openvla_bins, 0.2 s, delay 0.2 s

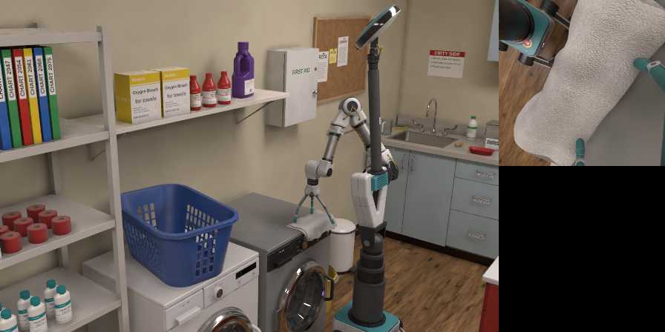R 332 288 2837, -2 95 31, -78 -21 59, 175, tips 0 -138 177, 80 43 199, -81 43 199. Base. Camera 1971, 1 -96 -29

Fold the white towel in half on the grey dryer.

128 128 128 128 128 128 255 128 128 128 128 128 128 128 128 128 128 128 128
